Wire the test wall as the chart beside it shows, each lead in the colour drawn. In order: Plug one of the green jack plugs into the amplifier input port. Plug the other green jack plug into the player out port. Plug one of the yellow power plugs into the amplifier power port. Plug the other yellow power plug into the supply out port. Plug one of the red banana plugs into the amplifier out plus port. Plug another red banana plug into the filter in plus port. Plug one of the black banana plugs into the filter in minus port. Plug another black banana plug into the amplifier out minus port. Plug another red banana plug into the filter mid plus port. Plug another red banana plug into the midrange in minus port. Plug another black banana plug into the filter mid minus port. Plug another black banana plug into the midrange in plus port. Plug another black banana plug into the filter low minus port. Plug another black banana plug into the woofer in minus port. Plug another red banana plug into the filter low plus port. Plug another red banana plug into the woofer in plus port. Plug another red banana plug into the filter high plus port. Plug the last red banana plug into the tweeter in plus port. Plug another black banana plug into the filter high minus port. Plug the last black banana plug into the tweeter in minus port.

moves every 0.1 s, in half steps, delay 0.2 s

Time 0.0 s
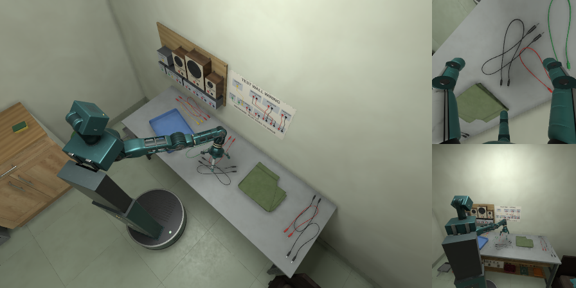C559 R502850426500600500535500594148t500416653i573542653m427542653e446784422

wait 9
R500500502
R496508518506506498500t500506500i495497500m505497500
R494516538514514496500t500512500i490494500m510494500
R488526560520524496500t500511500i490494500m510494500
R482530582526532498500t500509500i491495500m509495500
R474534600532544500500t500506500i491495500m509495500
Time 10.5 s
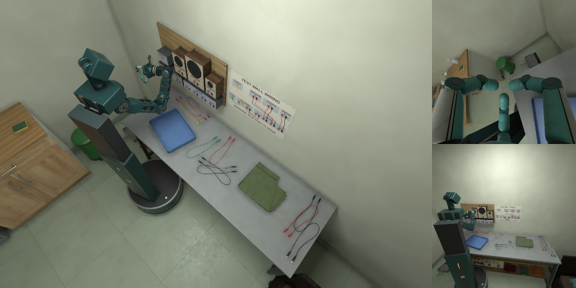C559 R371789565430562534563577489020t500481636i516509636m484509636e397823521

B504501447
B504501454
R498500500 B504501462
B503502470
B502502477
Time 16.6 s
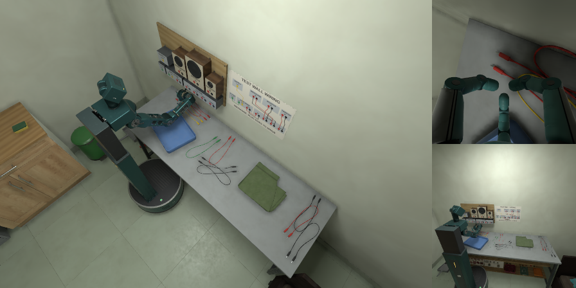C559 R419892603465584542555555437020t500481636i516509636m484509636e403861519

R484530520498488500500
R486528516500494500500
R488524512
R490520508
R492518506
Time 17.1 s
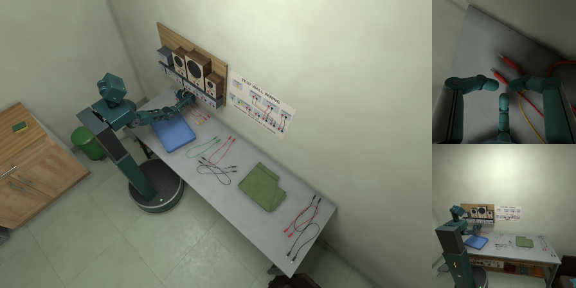C559 R415900608461585536562553443020t500481636i516509636m484509636e406852527

R492516504
R492514504
R492512504
R492510502
R492510502i501500500
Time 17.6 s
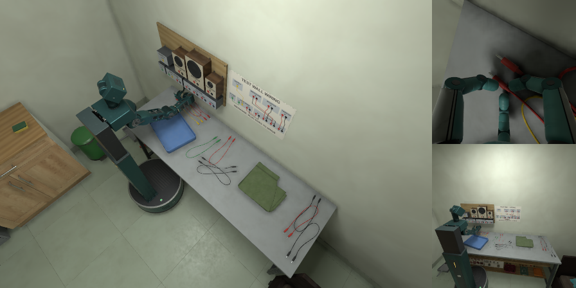C559 R413905609461585536562553443020t500481636i516509636m484509636e405851529

hold
hold
Rm499501500
Ri501500501
hold
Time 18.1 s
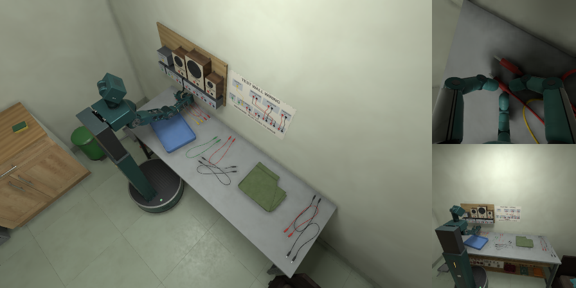C559 R412905610462585537563553443021t500481636i516509636m484509636e405851529

R498504500t500505500i497498501m503498501
R502502498
R504500498t500505500i496498500m504498500
R502502498t500504500i495497499m505497499
Rt500504501i495497500m505497500
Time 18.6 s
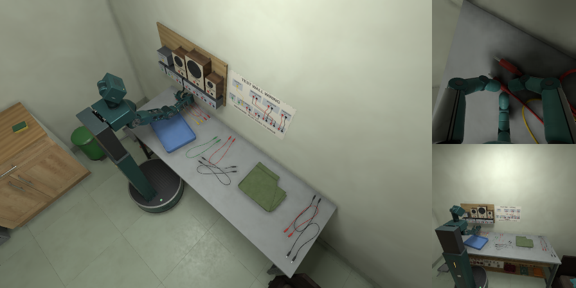C559 R413905610462585537563553443015t500485636i514508637m486508637e405851529

R498504498t500504500
Rt500504500i499500500m501500500
R498504500t500506496i492495494m508495494
Rt500506495i490494492m510494492
Rt500504497i491495494m509495494
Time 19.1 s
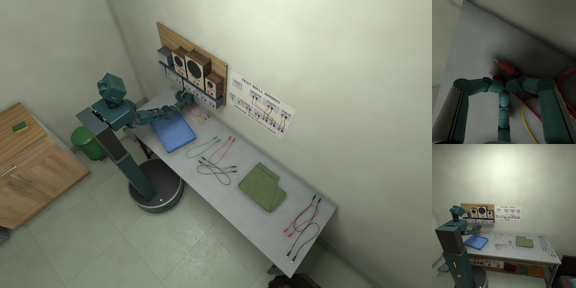C559 R413905610461585537563553443006t500490636i511506638m490506637e406850529

Ri490495493m509495493
Rt500502499
Rt500503499i490494493m510494493
R498498500i490494492m510494492
R498482500
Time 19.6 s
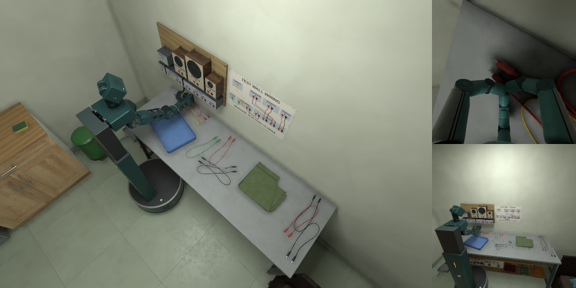C559 R413905610461585536563553443002t500494633i510506637m491505637e406850529

R498462500t500504498i488493491m512493491
R496444500506500502500t500505497i487493490m513493490
R486446496520504504500i487492489m513492489
R468466490542506504500t500506496i486492488m514492488
R442484482550504504500i485492488m515491488
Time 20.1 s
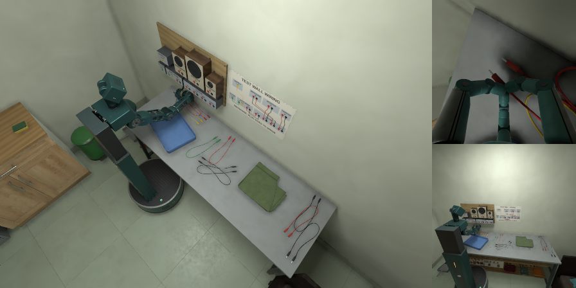C559 R412896610461583539562556445001t500494634i509505637m491505637e404853527

R410484474536492496500t500507496i485491487m516491487
R390478472508480486500
R390478474476472478500t500508494i483490485m517490485
R402484470452472478500
R408490458438476482500t500509493i482490483m518489483
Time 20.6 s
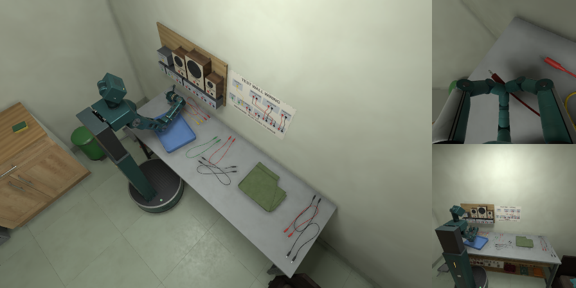C559 R392890604461574555568563463001t500495634i509505638m491505638e390871514

R406496448436480482500
R398504440444484480500t500510493i481489482m520489482
R388508436456486476500
R382508434474490468500t500511492i480488480m521488480
R384504432492494464500
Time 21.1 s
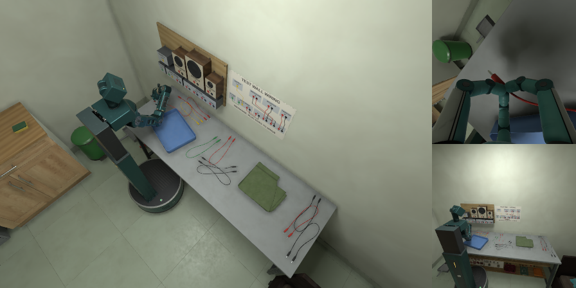C559 R366890590472596503585527454001t500495634i509505638m491505638e380868524

R390500424510494468500t500512491i479488479m522487479
R400500414520486482500i478487478m522487478
R416504404520474506500t500513490i478487477m523487477
R434508402514466528500
R450508412508464544500t500513489i477486475m524486475
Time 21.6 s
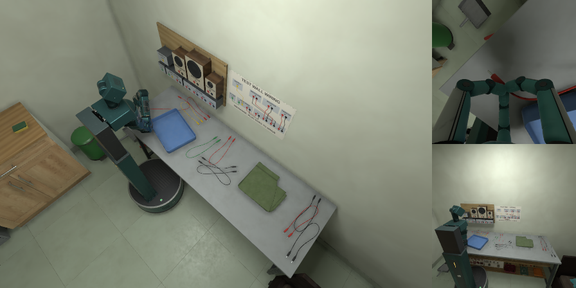C559 R337891569496600505593506463000t500495634i509505638m491505638e360877513

R462506426502466552500
R472504442500472552500t500514489i476486475m525486474
R480510458502480544500t500514488i475486473m525485473
R488530476502490530500
R494546490500496516500
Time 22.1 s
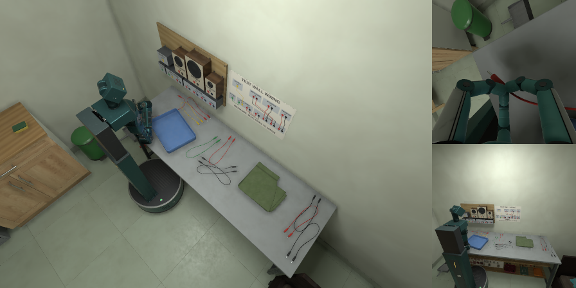C559 R325892549457590504590544491000t500495634i509505638m491505638e362884491

R498546498498498508500
R500536500
R500518500500500500500
hold
hold
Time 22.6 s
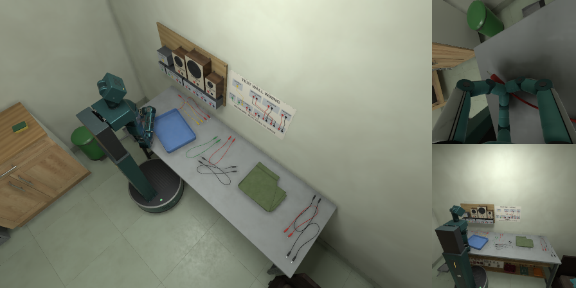C559 R324902547447584502584554494000t500495633i509505638m491505638e362885483

R502498500502500498500t500513489i477486475m524486475
Rt500505495i486492485m515491485
Rt500492501i500500495m500500495
R500498500t500486503i507504499m493504499
R502496500t500486504i508505499m491505499
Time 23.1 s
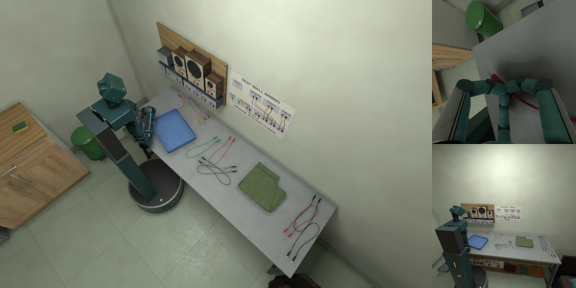C559 R324902547447585503585553495000t500495633i509505637m491505638e362885482

R504494500t500490503i508505501m492505501
R508490500t500497501i503502501m497502501
R512482498
R518470498t500501500
R522462498
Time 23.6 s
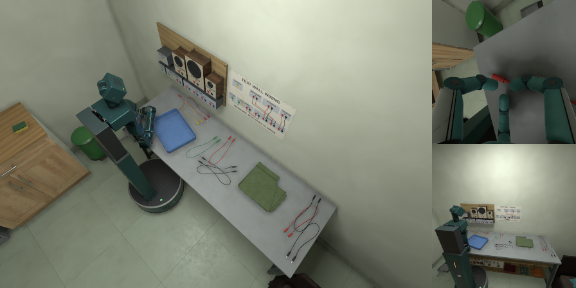C559 R325900547447585503585553495023t500480637i517510636m483510636e362885483

R524460498
R524464498
R514478500
hold
hold
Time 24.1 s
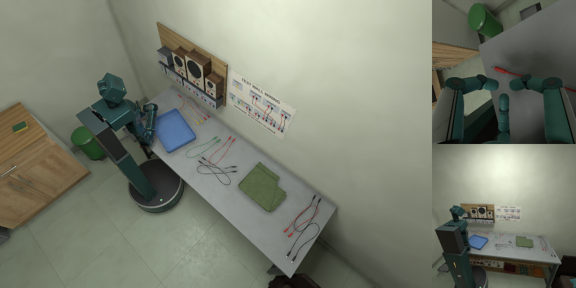C559 R331891546447585504585553495022t500481637i517510637m483510637e364885487

R500500500
R502496500
R512482500
R522464498
R534442500502504504500
R542430498502512508500
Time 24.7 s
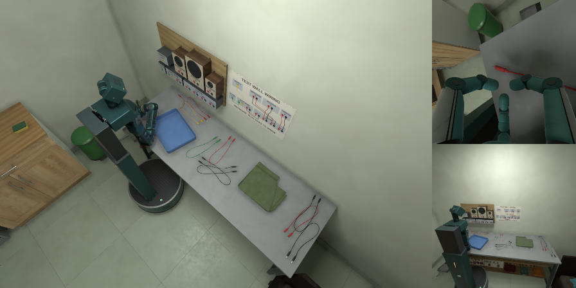C559 R332889546447585503585553495022t500481637i517510637m483510637e364884489

R544456488500530518500
R542492478498548530500
R550512472498560532500
R562516470496564528500
R578508466496564528500
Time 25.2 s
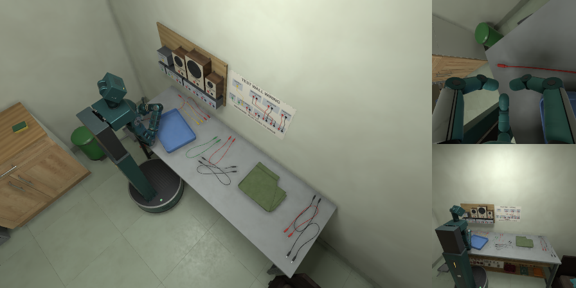C559 R342878544439577516574563478022t500481637i517510637m483510637e366885485

R592500464496562526500
R602492456496560522500
R604486448498556518500
R606484438498552516500
R606484432498550514500
